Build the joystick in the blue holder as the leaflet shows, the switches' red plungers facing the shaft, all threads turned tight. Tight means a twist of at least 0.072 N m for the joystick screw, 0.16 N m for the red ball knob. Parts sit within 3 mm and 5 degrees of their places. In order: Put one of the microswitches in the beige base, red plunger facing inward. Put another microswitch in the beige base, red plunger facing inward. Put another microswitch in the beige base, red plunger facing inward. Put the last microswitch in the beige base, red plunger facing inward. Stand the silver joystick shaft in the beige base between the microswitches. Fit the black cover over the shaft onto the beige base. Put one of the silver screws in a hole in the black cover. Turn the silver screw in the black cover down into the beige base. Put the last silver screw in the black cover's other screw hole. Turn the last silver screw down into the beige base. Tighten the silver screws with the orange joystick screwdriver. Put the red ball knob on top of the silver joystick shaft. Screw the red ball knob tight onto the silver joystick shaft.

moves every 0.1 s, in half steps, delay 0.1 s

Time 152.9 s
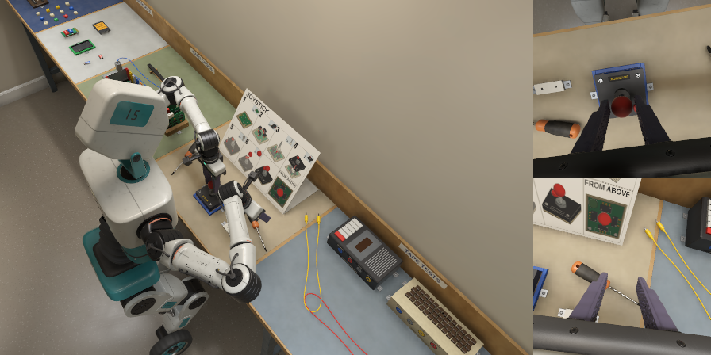C553 R513841462539588526568492427049e497778370 L466851498500600501430500572042e429791563

L500500500498392500500
L500502500500392500500
L500500500500392500500
L500500500500392500500e494474497
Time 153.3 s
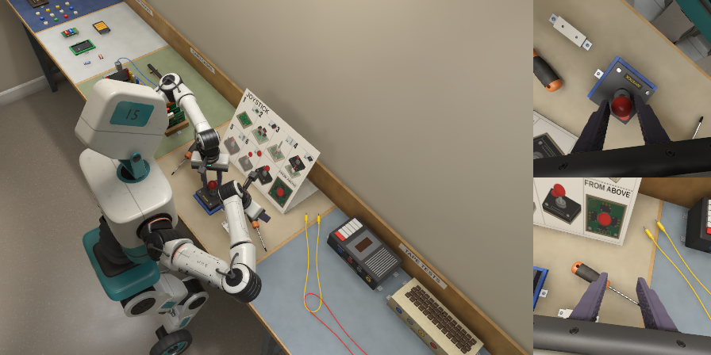C553 R513841462539588526568492427049e497778370 L466851498500600500401500489042e428787563

L500500500500392500500
L500500500500392500500
L500500500500392500500
L500500500500392500500
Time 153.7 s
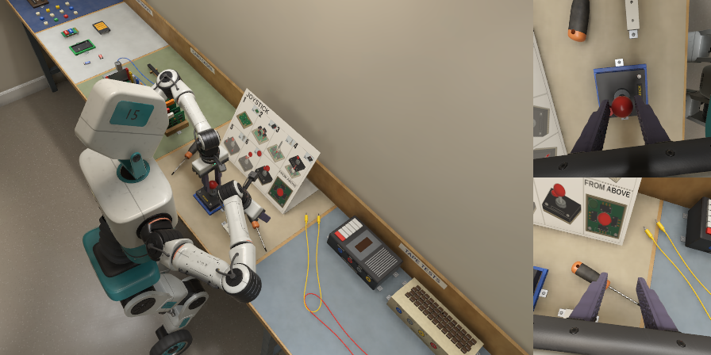C553 R513841462539588526568492427049e497778370 L466851498500600500440500420042e427781562

L500498500500394500500
L500500500500394500500e491468493
L500500500500392500500
L500500500500392500500
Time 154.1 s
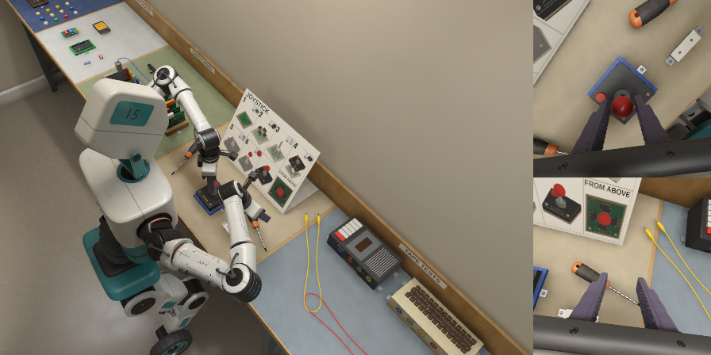C553 R513841462539588526568492427049e497777370 L466851498500600500517500401042e425775561

L500500500500392500500
L500500500500392500500
L500500498500392500500
L498500500500392500500
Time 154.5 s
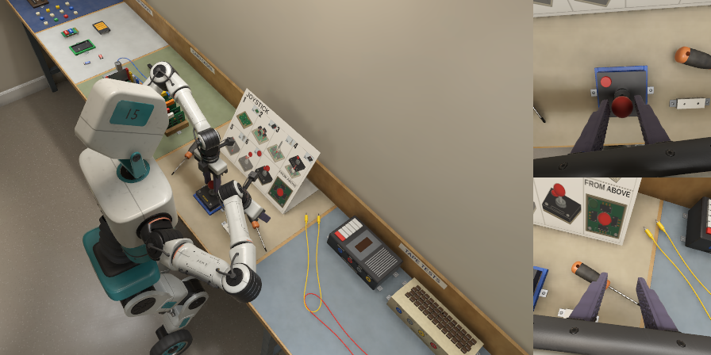C553 R513841462539588526568492427049e497778370 L466851498500600499583500444042e423770559

L500500500502392500500
L500500500500392500500e488462477
L500500500500400500484
L500498500500432500500
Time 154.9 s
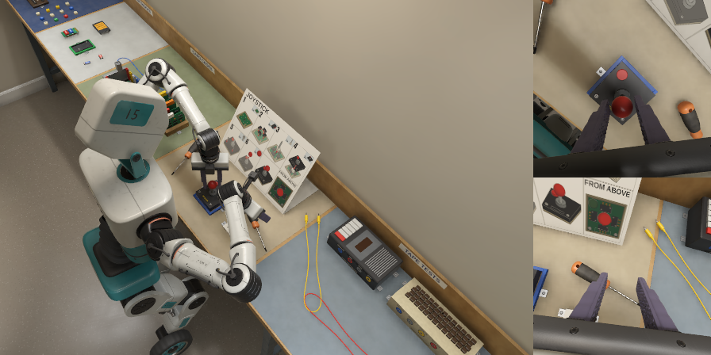C553 R513841462539588526568492427049e497778370 L466851498500600500599500512042e421764556

L500498500500468500500
L500500500500490500500
hold
hold
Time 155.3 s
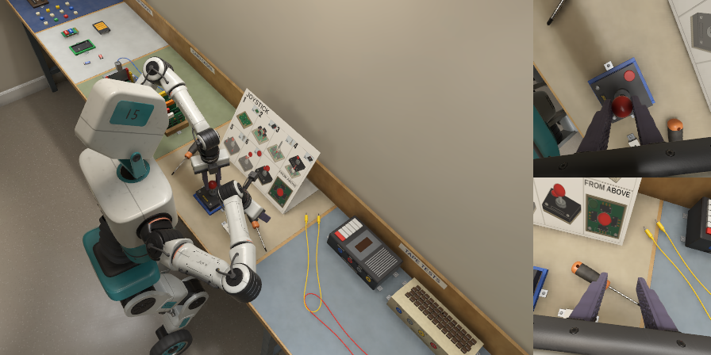C553 R513841462539588526568492427049e497778370 L466851498500600500594500535033e420761554

L500500500500546500500
L500502500500590500500
L500502500500606500500
L500502500500608500500
